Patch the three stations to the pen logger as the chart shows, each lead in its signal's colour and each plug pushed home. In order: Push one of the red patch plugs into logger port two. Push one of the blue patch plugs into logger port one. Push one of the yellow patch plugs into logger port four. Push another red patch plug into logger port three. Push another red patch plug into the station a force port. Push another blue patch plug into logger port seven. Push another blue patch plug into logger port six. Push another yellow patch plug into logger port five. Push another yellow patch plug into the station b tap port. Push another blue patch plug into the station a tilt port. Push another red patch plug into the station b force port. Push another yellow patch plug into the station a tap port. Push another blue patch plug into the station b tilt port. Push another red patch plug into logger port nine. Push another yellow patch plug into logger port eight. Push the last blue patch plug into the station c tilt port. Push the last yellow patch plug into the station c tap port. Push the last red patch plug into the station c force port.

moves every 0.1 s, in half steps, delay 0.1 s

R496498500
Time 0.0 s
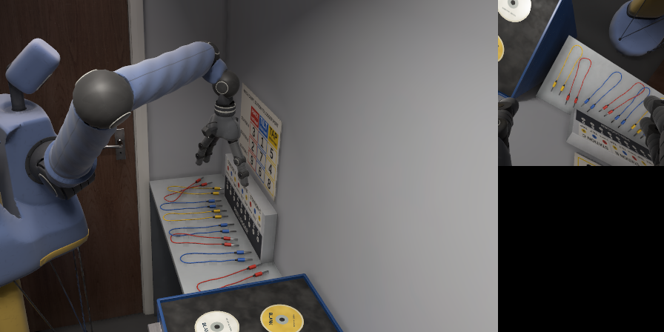C527 R488673589499600500429499570152t500408677i515590678m485590678e427588498

R496494500
R497488499e503498496
R497480499e504488495
R497474502e504480495
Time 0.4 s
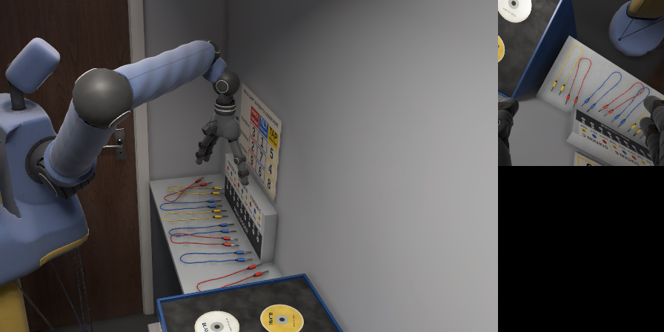C527 R489671589499600500429499570152t500408677i515590678m485590678e427586498

R497468502e503474496
R496460500e503468496
R496452500e501462497
R496446500e499460498
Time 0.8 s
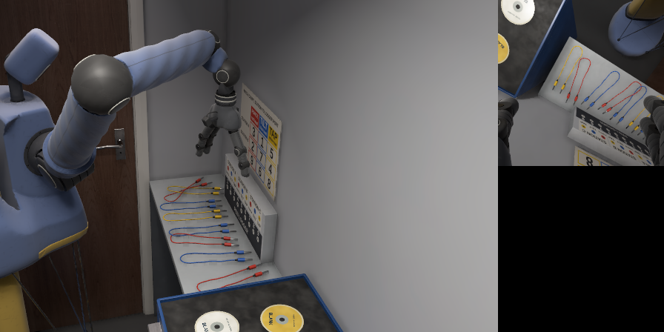C527 R488663589499600500429499570152t500408677i515590678m485590678e427578498

R496448500e499462498
R496456500e501464497
R497460499e503466496
R497458499e503466496
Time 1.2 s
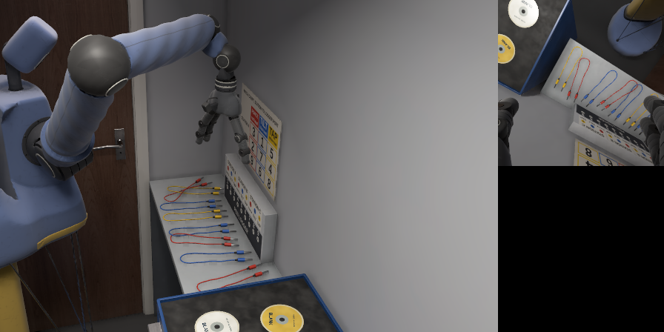C527 R488653589499600500429499570152t500408677i515590678m485590678e426569498

R497456502e503464496
R497458502e504466495
R496458500e503466496
R496458500e503466496
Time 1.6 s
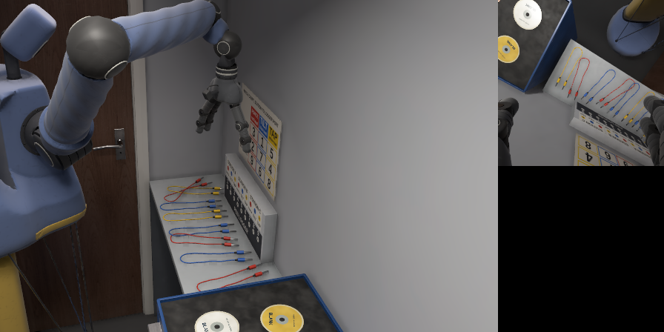C527 R489644589499600500429499570152t500408677i515590678m485590678e426560498

R496458500e504466495
R496456500e503464496
R496456500e503464496
R496458500e504466495
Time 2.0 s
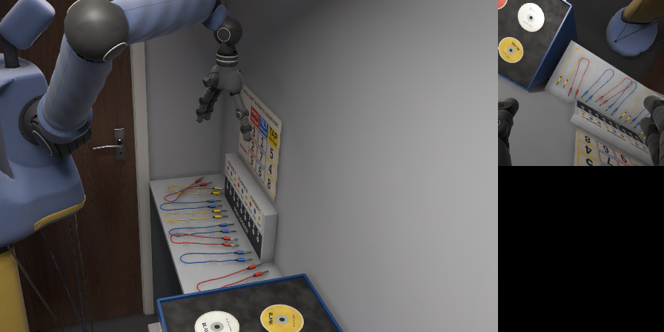C527 R488635589499600500429499570152t500408677i515590678m485590678e426551498

R496456500e503464496
R496458500e503464496
R496456500e503464496
R496456500e503466496
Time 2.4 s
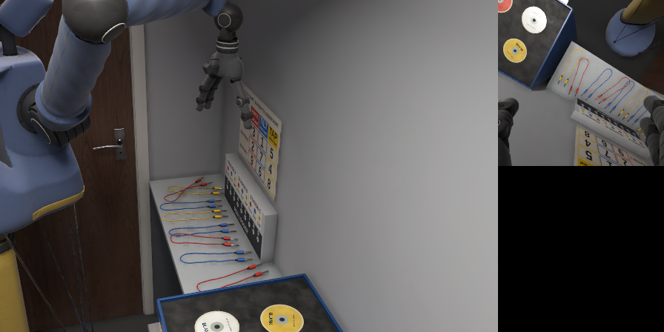C527 R488625589499600500429499570152t500408677i515590678m485590678e426542498

R496458500e503466496
R496458500e503466496
R496460500e504466495
R497456502e503464496
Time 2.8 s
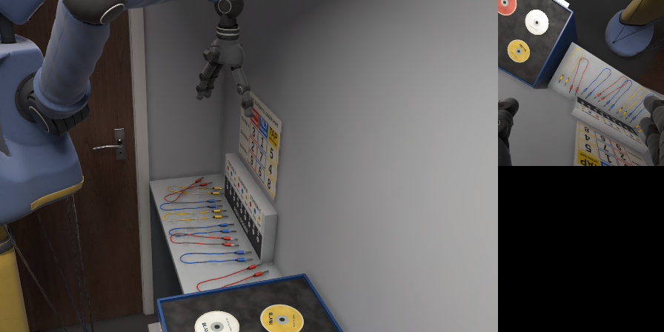C527 R488617589499600500429499570152t500408677i515590678m485590678e426533498

R496454500e503464496
R496456500e504466495
R496458500e504466495
R496456500e503464496
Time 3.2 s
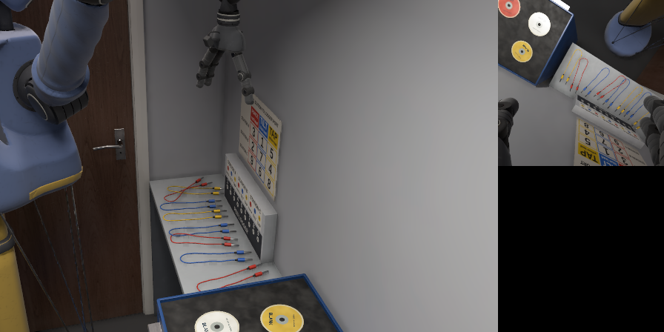C527 R488608589499600500429499570152t500408677i515590678m485590678e426524498

R496456500e503464496
R496456500e503464496
R496458500e503466496
R496462500e504468495
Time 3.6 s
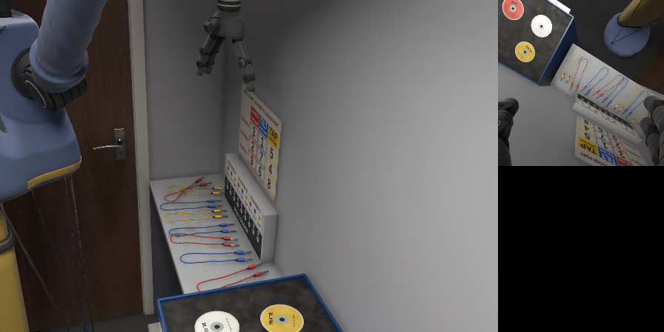C527 R488598589499600500429499570152t500408677i515590678m485590678e426515498

R496468500e508472493
R496476500e508480493
R496486500e504492495
R496492500e503502496
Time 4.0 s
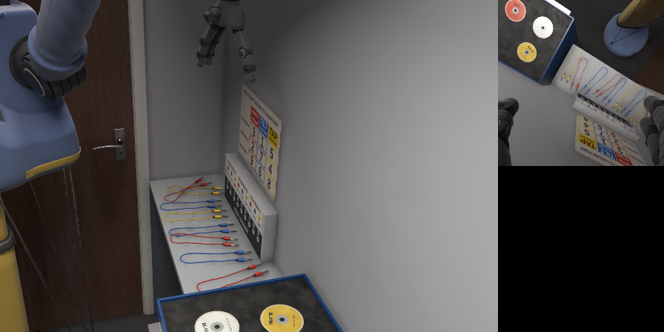C527 R488595589499600500429499570152t500408677i515590678m485590678e427509498

Re503504496
hold
hold
hold
B500501495
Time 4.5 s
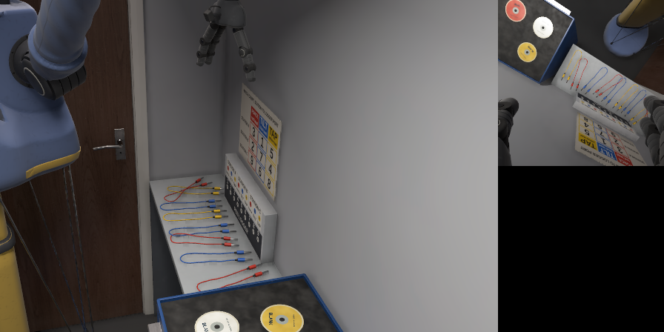C527 R488595589499600500429499570152t500408677i515590678m485590678e427509498

B501504481
B503507464
B504509450
B504510440
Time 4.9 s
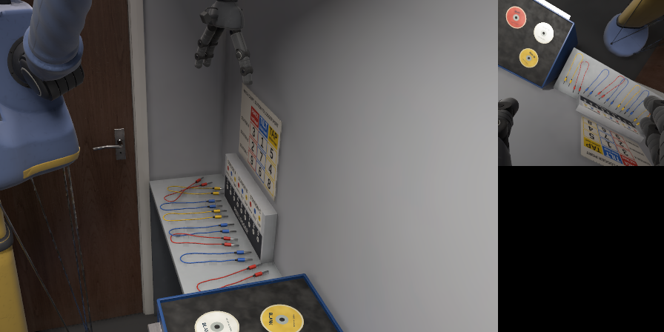C527 R484595575499600500436499577152t500408677i515590678m485590678e413509490

B504511438
B504511442
B503509451
B502506467
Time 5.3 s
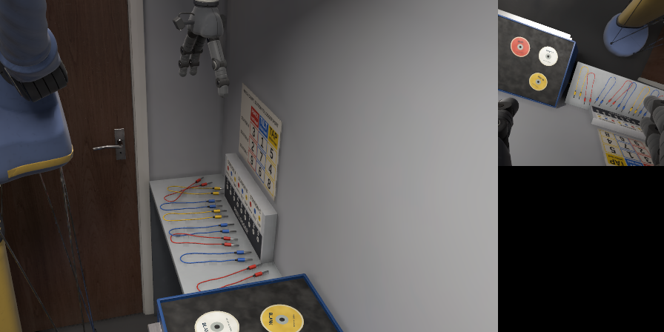C527 R472594551500600501450499587152t500408677i515590678m485590678e388509479

B501503484
hold
hold
hold
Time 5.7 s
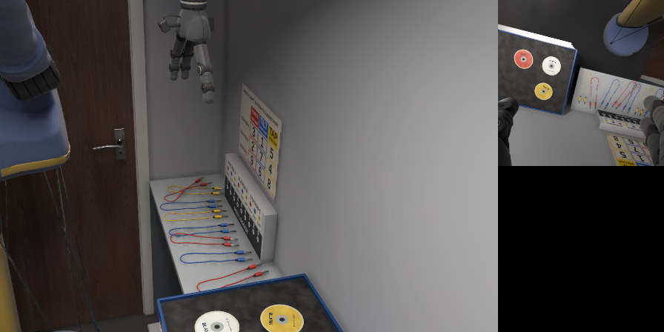C527 R470595547499600501453499588152t500408677i515590678m485590678e384509478

R495496503
hold
hold
hold
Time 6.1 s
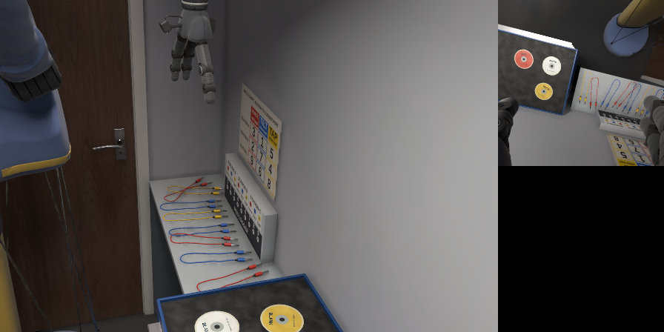C527 R470595547499600500453499588152t500408677i515590678m485590678e384509478

hold
hold
hold
R496500500
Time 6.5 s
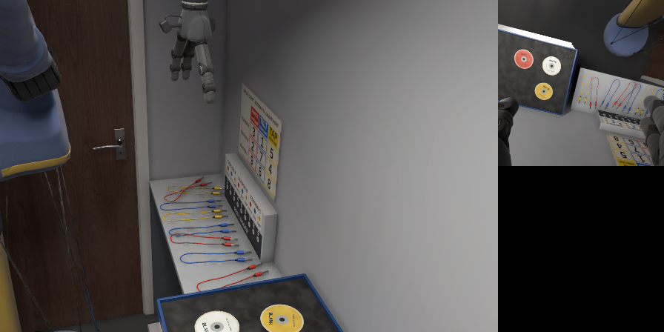C527 R470595547499600501453499588152t500408677i515590678m485590678e384509478

R496502497
R498504497502502499500
R498508497503504501500
R499512494503504501500
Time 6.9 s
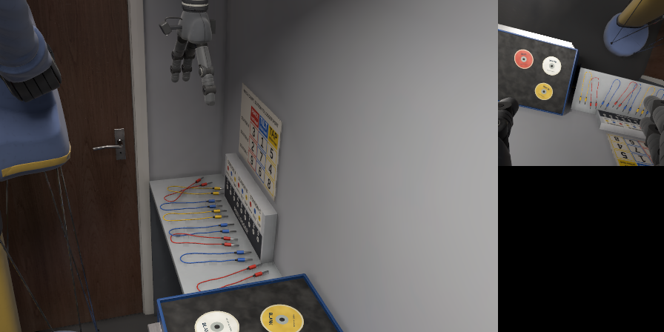C527 R470596547499600502454498589152t500408677i515590678m485590678e385511477

R501514490503504501500
R501518490504504500500
R501522490504504500500
R501526490503504501500
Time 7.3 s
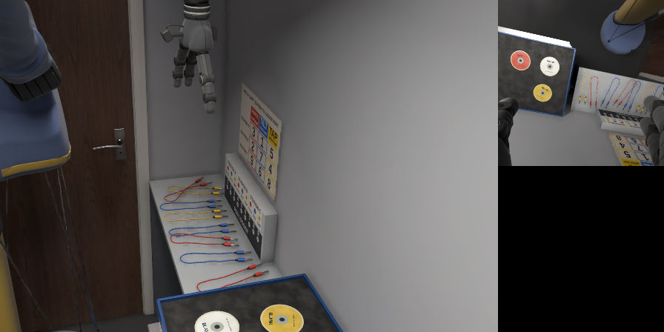C527 R472601544499600505457495590152t500408677i515590678m485590678e386517473

R504528491504506500500
R504530491505506502500
R503534489505506502500
R504540491505506502500
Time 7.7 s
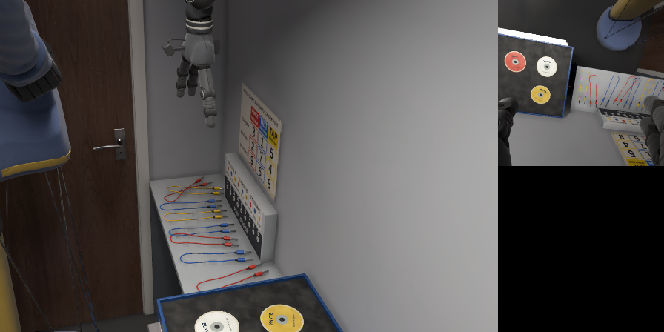C527 R473609542498600509461491592152t500408677i515590678m485590678e388524468

R505542493505506502500
R506546494505508502500
R504548495508508502500
R503552498508506502500e516562471
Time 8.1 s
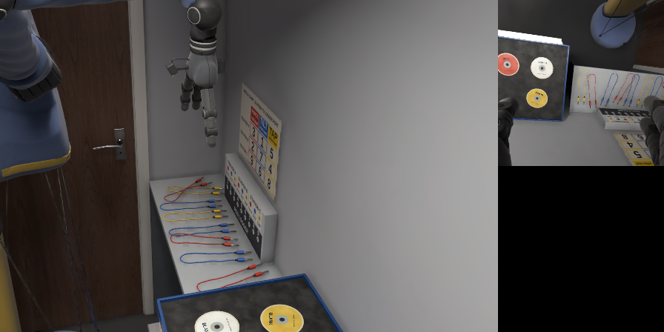C527 R475618540496599514466486593152t500408677i515590678m485590678e390534462

R505556502506506503500e521564472
R506560506506508503500e525566475
R508560510506508503500e524564478
R506564515506506503500e525566479
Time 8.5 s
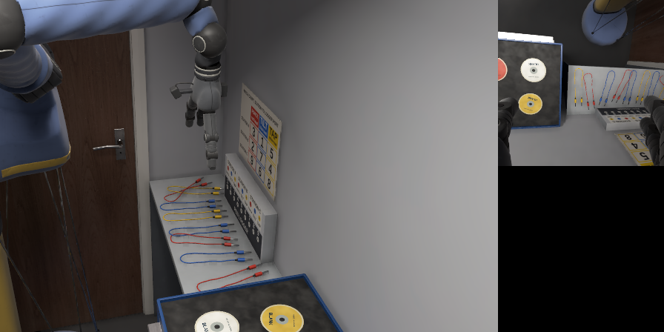C527 R477631541494598520471479594152t500408677i515590678m485590678e396549456

R503566519507506505500e527566483
R504568523507506505500e528568485
R504568528506504503500e530570488
R502570533506504503500e533570493
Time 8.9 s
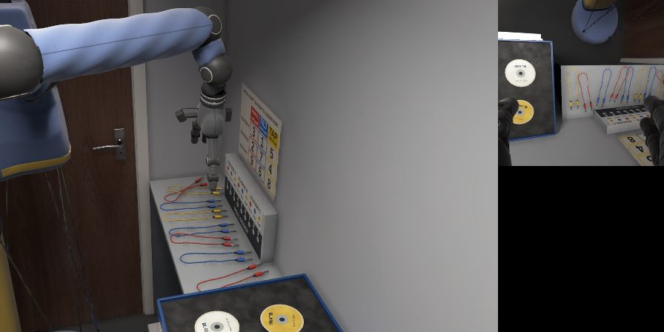C527 R479649546491596526477472593152t500408677i515590678m485590678e403564453

R503570539506504506500e536566494
R502570545506504506500e538564499
R500570550506502506500e539566501
R498568554505502504500e540564506
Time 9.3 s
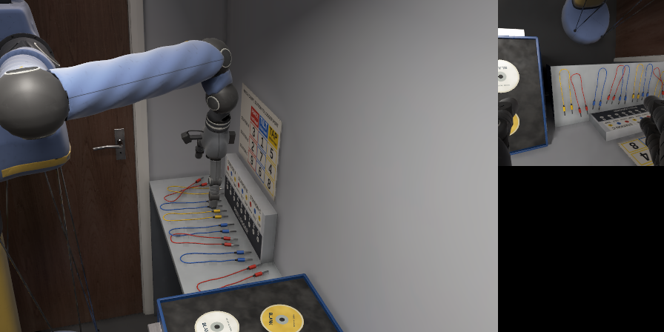C527 R480665555486594531481467592152t500408677i515590678m485590678e413580453

R496570559505502504500e543562511
R494568563503500505500e549560514
R494566567503500505500e552562519
R493562570503500505500e549556523
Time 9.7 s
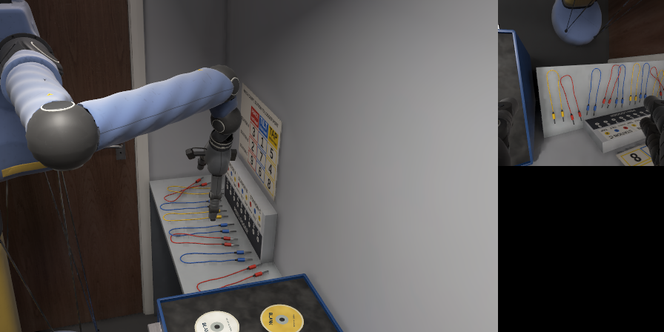C527 R480681569482592534483463591152t500408677i515590678m485590678e425595457

R490558572502500503500
R484558575502498503500
R484554578502498503500e552548533
R482552579500498504500e556540540
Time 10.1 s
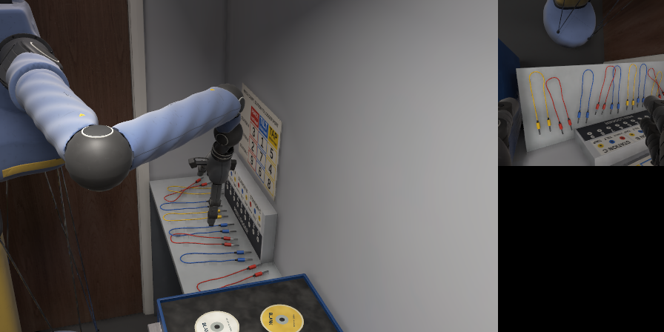C527 R478694585478591535483461591152t500408677i515590678m485590678e437608465

R482548579499496503500e556538544
R480548580498496501500e556538547
R477546579498496501500e555532550
R477538574498494501500e553524551
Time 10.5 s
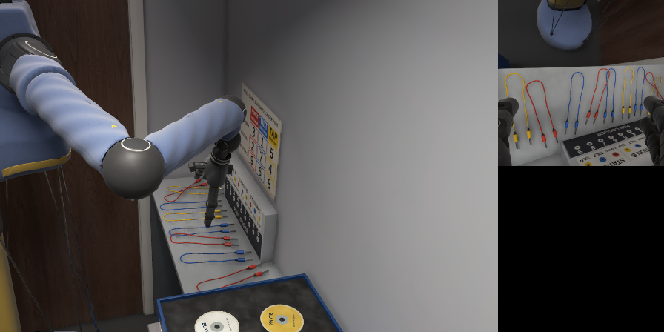C527 R474704601475591533482462591152t500408677i515590678m485590678e451616477

R474536574497494499500e551522552
R473534572496494497500e551520554
R473532567496494497500e551514559
R474530565496494497500e548508558
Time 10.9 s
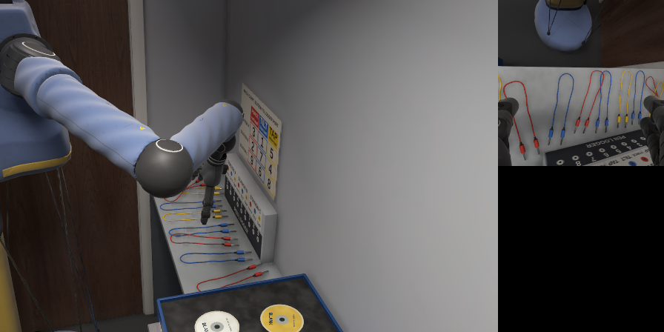C527 R469714618474592529477465591152t500408677i515590678m485590678e464620490

R475528562496494497500e545506557
R475526557494494497500e545506560
R474524553493494495500e543502561
R473522549494494494500e539494558
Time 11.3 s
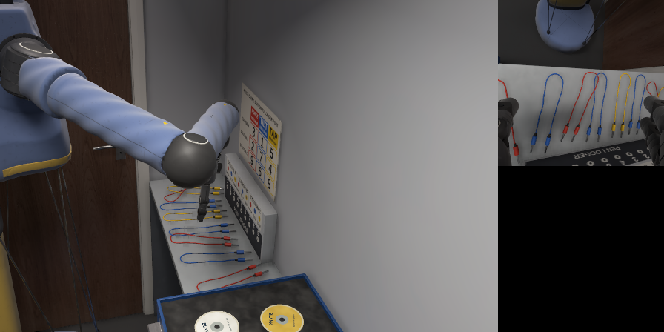C527 R464721631474594523472470591152t500408677i515590678m485590678e475622505

R477520545494494494500e535492556
R479520541494494494500e535490559
R479518537494494494500e532488558
R482516533493496492500e529488557
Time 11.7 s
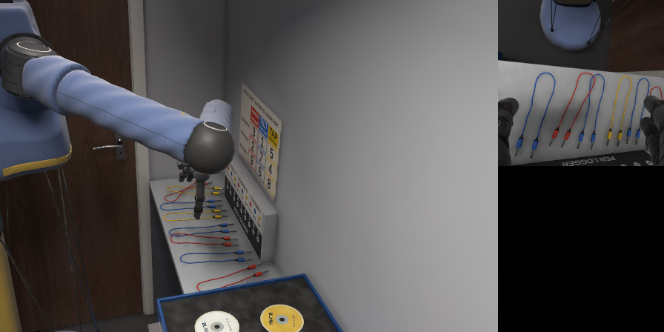C527 R459726640478596518466475591152t500408677i515590678m485590678e483619519

R484514529493496492500e527484558
R485514527493494492500e526482554
R488512523493494492500e523482554
R490512519493496492500e520482548
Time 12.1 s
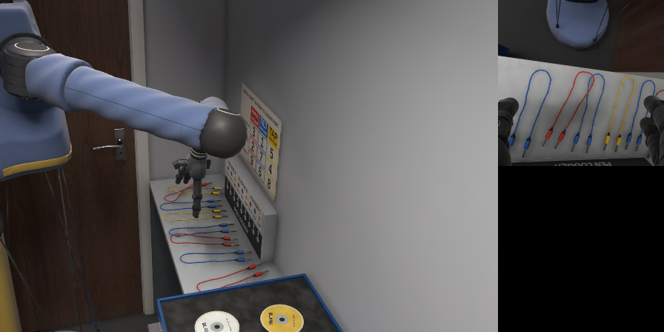C527 R457729645482597513462481591152t500408677i515590678m485590678e489615533

R491510516495496491500e516482546
R494508515495496491500e515478544
R494508510493496492500e514480542
R496506509495496491500e512478542
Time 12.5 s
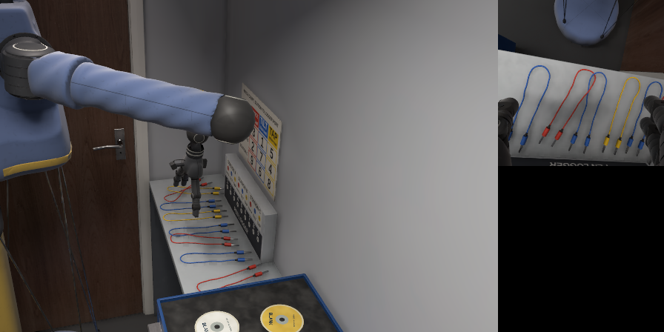C527 R456732648488599507458488590152t500408677i515590678m485590678e493611544

R496506509495498491500e510482535
R498504508495498491500e509482534
R498504505496496493500e506482531
R500502504496498493500
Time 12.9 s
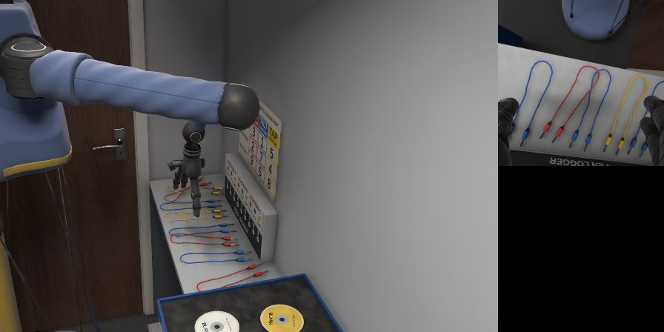C527 R456734649494600504456494589152t500408677i515590678m485590678e495606553

R500502504497498495500e504486523
R499504503495498496500e507484521
R501500502497498495500e504486516
R499498503497498495500e504488516
